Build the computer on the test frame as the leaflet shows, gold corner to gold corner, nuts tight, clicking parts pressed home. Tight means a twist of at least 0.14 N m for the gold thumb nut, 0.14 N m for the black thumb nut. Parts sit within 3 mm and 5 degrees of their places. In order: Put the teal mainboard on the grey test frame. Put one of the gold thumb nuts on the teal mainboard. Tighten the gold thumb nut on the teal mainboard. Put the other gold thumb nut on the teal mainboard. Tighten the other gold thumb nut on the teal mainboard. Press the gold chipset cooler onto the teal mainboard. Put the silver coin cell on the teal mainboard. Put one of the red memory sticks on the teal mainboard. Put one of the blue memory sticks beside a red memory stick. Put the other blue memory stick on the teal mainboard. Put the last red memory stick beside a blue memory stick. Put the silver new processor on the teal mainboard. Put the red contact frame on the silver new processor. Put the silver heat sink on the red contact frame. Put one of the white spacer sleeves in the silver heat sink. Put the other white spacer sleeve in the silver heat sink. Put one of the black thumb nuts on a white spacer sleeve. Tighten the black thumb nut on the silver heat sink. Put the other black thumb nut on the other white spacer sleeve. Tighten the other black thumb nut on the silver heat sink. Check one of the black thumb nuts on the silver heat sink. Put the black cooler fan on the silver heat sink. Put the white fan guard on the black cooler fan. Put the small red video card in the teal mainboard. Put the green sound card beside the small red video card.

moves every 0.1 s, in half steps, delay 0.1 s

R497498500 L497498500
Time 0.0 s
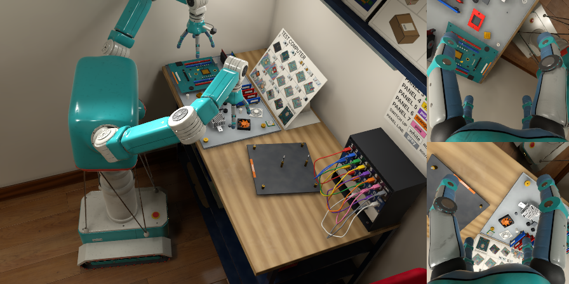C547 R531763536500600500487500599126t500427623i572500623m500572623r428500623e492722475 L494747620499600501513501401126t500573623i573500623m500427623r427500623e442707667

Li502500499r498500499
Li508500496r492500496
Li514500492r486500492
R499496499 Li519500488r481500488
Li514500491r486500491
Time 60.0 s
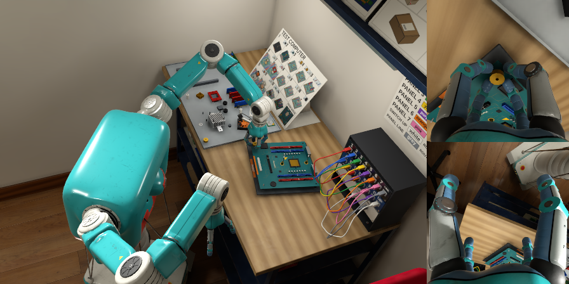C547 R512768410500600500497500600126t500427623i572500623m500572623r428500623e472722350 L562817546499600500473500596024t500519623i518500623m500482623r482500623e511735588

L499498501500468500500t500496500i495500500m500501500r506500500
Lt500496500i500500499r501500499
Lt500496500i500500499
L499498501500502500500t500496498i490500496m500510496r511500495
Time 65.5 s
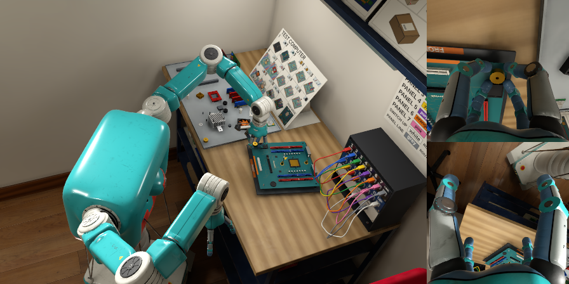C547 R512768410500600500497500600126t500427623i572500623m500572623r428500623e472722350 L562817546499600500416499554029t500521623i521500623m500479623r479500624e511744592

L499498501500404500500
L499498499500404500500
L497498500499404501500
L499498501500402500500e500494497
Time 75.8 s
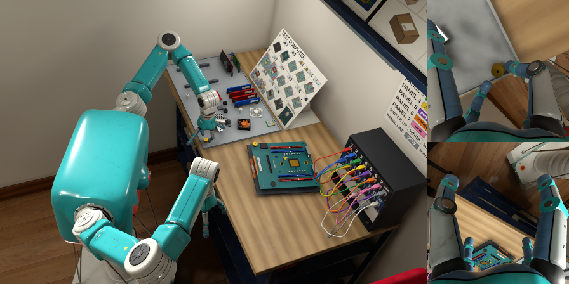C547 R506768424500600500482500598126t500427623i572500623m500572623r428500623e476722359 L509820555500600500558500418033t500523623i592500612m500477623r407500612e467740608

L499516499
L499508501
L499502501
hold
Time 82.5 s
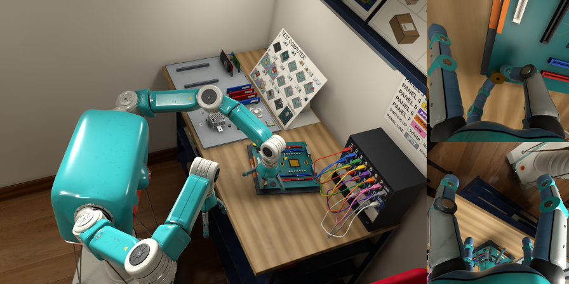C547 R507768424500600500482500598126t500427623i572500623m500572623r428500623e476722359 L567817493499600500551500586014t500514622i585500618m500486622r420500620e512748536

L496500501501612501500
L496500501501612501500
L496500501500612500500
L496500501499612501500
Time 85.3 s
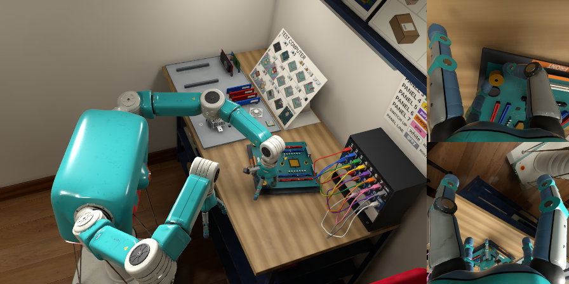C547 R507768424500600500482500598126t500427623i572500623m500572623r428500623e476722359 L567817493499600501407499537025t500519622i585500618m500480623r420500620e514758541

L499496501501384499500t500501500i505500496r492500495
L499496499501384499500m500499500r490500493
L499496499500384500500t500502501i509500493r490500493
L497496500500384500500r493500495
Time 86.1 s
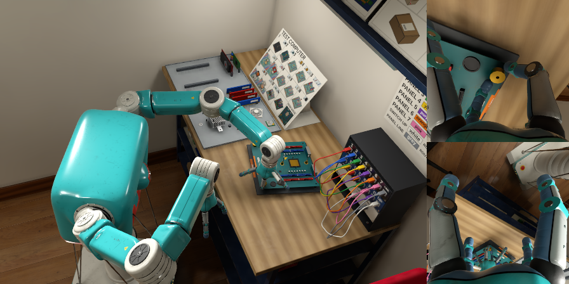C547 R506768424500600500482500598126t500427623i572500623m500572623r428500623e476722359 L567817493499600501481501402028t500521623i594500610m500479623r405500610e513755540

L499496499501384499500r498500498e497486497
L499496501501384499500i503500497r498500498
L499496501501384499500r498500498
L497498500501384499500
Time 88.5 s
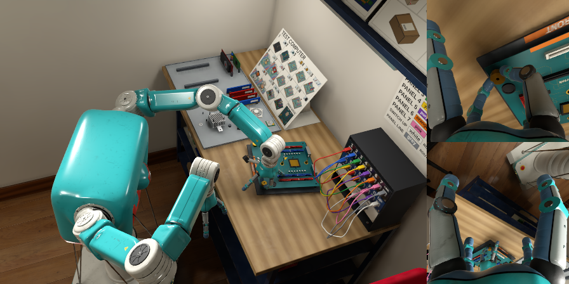C547 R507768424500600500482500598126t500427623i572500623m500572623r428500623e476722359 L567817493499600501465499594015t500513622i590500614m500485622r411500614e511745534

L497496500500614500500i496500503r503500502
L497496500500616500500r504500502
L497496500500616500500r505500503
L496496499500618500500
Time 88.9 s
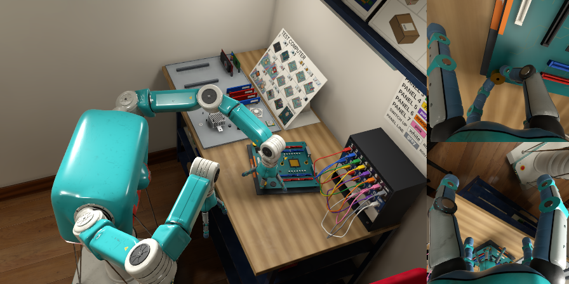C547 R507768424500600500482500598126t500427623i572500623m500572623r428500623e476722359 L567817493499600501549500587014t500513622i585500617m500485622r415500617e512748536

L496496499500616500500r505500503
L496496501500616500500
L496496501500616503500
L494496500500616503500
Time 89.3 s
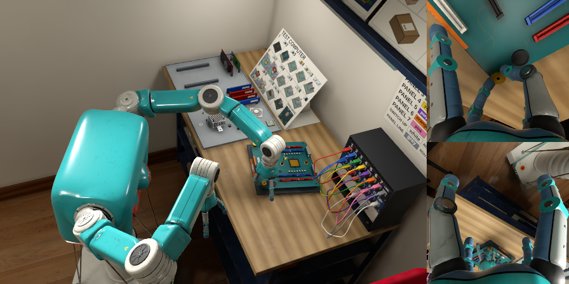C547 R507768424500600500482500598126t500427623i572500623m500572623r428500623e476722358 L567817493500600501599500517014t500514623i584500618m500486622r421500621e512750538

L496496501500616500500t500482490m500522486
L496498501500618500500
L496498501499616501500e500506503
L496496501499616501500
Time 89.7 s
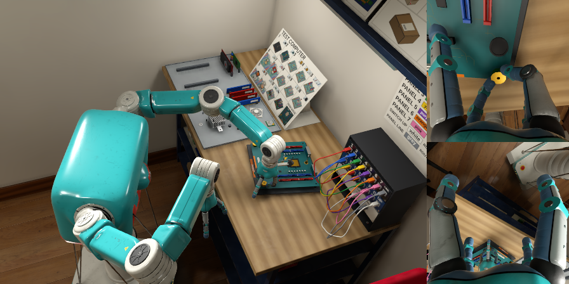C547 R507768424500600500482500598126t500427623i572500623m500572623r428500623e476722358 L568817493500600501575501434014t500514623i584500618m500487622r422500621e513753539

L496496501500616500500
L494498503500616500500
L494498503501618501500
L496498501501618501500
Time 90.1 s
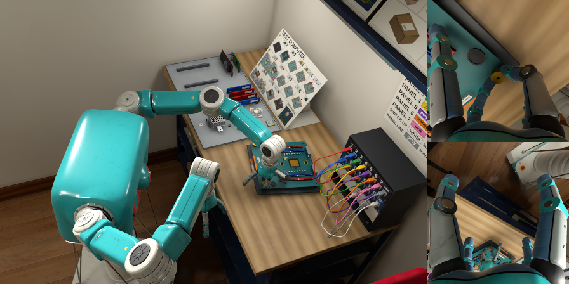C547 R507768424500600500482500598126t500427623i572500623m500572623r428500623e476722358 L568817493500600501497500400014t500514623i584500618m500486622r422500621e513754540

L496498501500616500500
L494498503499616501500
L494498503501616501500
L497498503501616501500
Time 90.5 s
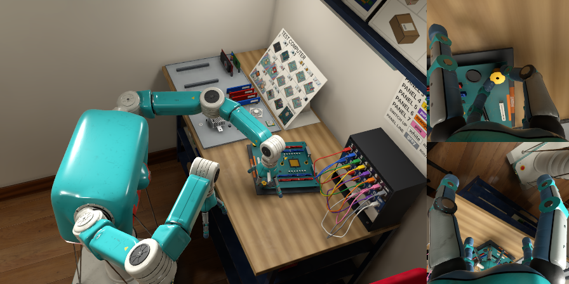C547 R507768424500600500482500598126t500427623i572500623m500572623r428500623e476722358 L567817493500600500420500440014t500513623i584500618m500486622r422500621e513756540

L497498503500616500500t500487493m500518490
L497498503500616500500t500496498m500507497
L497498503500608500500t500501500m500499500
L497498503501568501500t500502500m500499500
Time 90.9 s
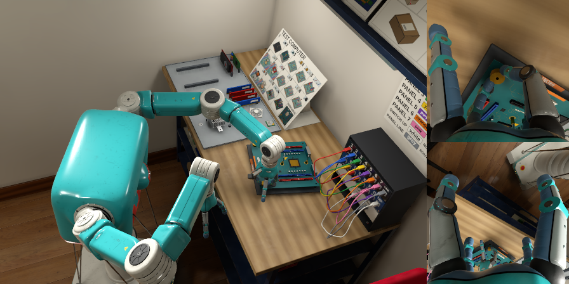C547 R506768424500600500482500598126t500427623i572500623m500572623r428500623e476722358 L567817493500600501403499524015t500513623i584500618m500485623r422500621e514758541

L497498503501524501500t500504500m500498500
Lt500504500m500498499
Lm500498499
L499496499499496499500t500502500
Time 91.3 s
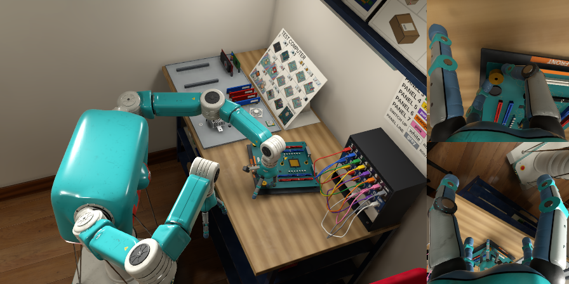C547 R507768424500600500482500598126t500427623i572500623m500572623r428500623e476722359 L567817493499600501414498552022t500517623i584500618m500481623r422500621e514758541

L499496499499460499500
L499496501500414500500t500502500i503500498r496500498e501490496
L497496500501390499500i506500496r491500494
L499496499501384499500i508500494m500499501r490500494
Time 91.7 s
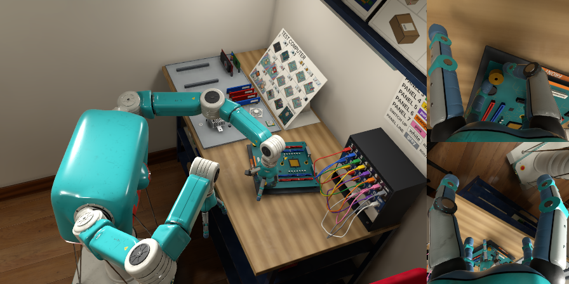C547 R506768424500600500482500598126t500427623i572500623m500572623r428500623e476722359 L567817493499600501402499522026t500519623i585500618m500480622r421500621e514757541

L499496499500384500500t500501500i507500495r490500493
L497498500500384500500i506500495r491500493
L499498501501384499500r494500494
L499496501501384499500r493500494
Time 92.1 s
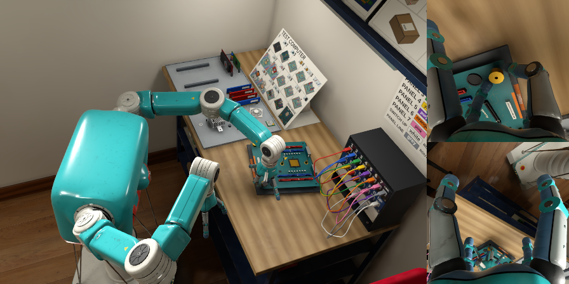C547 R506768424500600500482500598126t500427623i572500623m500572623r428500623e476722359 L567817493499600501422500438028t500521623i592500613m500479623r410500614e513756540

L499496499501384499500i503500497
L499496499500384500500i503500497
Re500498500 L499496499499382499500i503500497r498500498e497486497
L499496501501384499500
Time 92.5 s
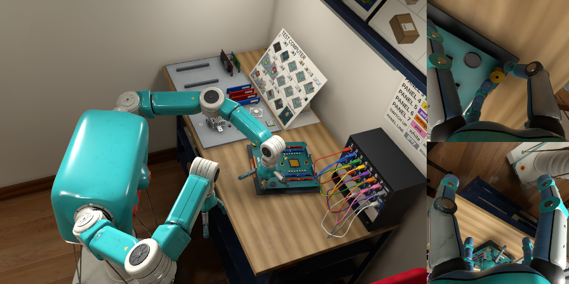C547 R506768424500600500482500598126t500427623i572500623m500572623r428500623e476722359 L567817493499600501498501400029t500521623i593500612m500479623r404500609e513755539

L499496501501384499500
L497498500501384499500r498500498
L500496500501384499500
L499496499500384500500
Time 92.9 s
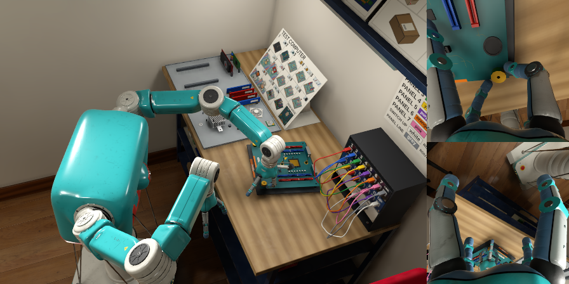C547 R507768424500600500482500598126t500427623i572500623m500572623r428500623e476722359 L567817493499600501577502436029t500521623i593500612m500479623r406500610e513752539

L497496500500384500500
L499498501501382499500
L499498501501384499500
L499496499500384500500
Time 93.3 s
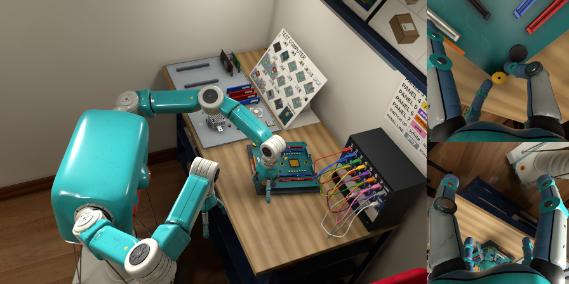C547 R507768424500600500482500598126t500427623i572500623m500572623r428500623e476722359 L567817493499600501598501520029t500521623i593500612m500479623r405500610e512751537

L497496500501384499500e496484490
L497496500501384499500
L499496499500384500500
L499496499500384500500t500498500m500503500r498500498
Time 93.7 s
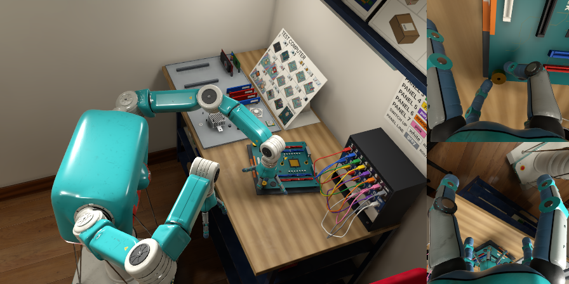C547 R506768424500600500482500598126t500427623i572500623m500572623r428500623e476722359 L567817493499600501547499588029t500521623i593500612m500479623r405500610e512748536

L499498499501384499500t500496500m500505500
L497498500501386499500t500496500m500505500
L499496501500424500500t500496500m500505500
L499496501499472499500t500496500m500505500r498500498
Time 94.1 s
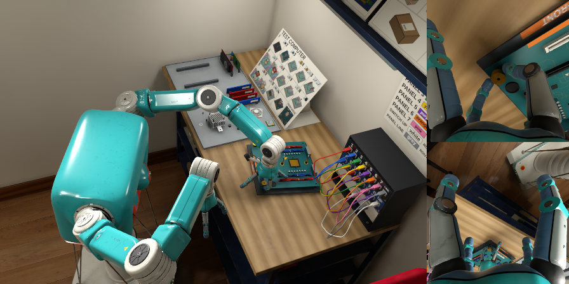C547 R506768424500600500482500598126t500427623i572500623m500572623r428500623e476722359 L567817493499600501461498592022t500518623i593500612m500483623r406500610e511746534

Lt500496500m500500499
L499496501500500500500t500498499m500505498
Lt500492496i502500498m500516492r500500499
Lt500486492i499500501m500525486r502500502
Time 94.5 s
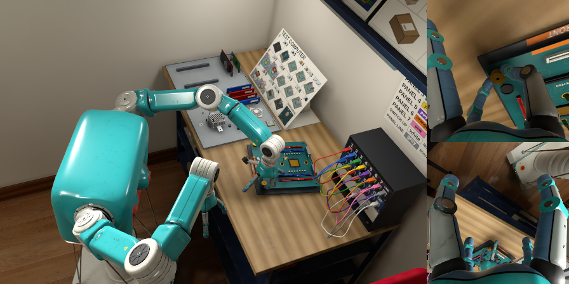C547 R506768424500600500482500598126t500427623i572500623m500572623r428500623e476722359 L567817493499600501450499587018t500515623i593500612m500483624r406500610e511745534

L499498501500504500500t500484490i497500503m500527483r505500504
L499496501500540500500t500483490i496500503r505500504
L499496501500586500500i495500503r505500503
L499496501500610500500i496500503r504500503
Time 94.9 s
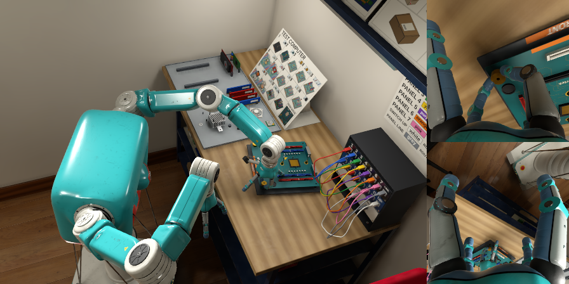C547 R506768424500600500482500598126t500427623i572500623m500572623r428500623e476722359 L567817493499600501462499592015t500514622i589500614m500486623r411500614e511746534

L497496500500614500500i495500503r504500502
L497496500500616500500i495500503r504500503
L497496500500618500500
L497496500500616500500i497500502r503500502
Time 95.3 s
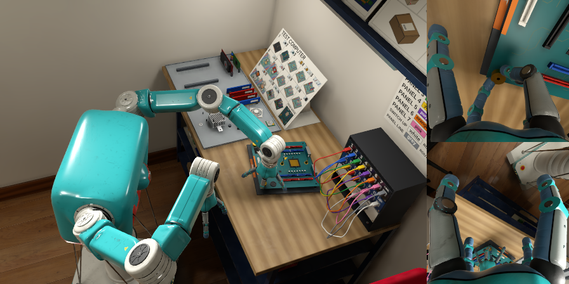C547 R507768424500600500482500598126t500427623i572500623m500572623r428500623e476722359 L567817493499600501545499589014t500514622i583500618m500486623r416500618e512748536

L497496500499616501500i497500502m500525484r499500499
L497496500499616501500e500504503
L496498499500616500500i499500500r499500499
L496498499500616500500i501500499r502500501
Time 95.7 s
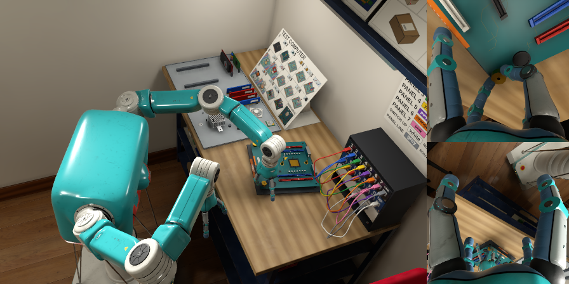C547 R507768424500600500482500598126t500427623i572500623m500572623r428500623e476722359 L567817493499600501598501522014t500514623i580500620m500486623r417500618e512750537

L496498499499618501500i500500499r504500502
L496496499499616501500i498500501m500524485r504500502
L494496500500616500500
L494498500500616500500i496500502r503500502
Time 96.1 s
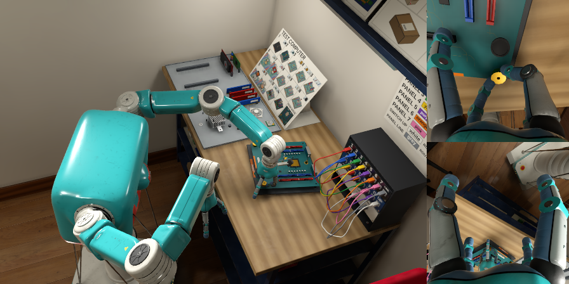C547 R507768424500600500482500598126t500427623i572500623m500572623r428500623e476722359 L568817493499600501578501438014t500514623i579500620m500487623r420500620e513752538

L494498500500618503500
L494498500500618503500
L494498500500616500500r500500499
L493498501500616500500
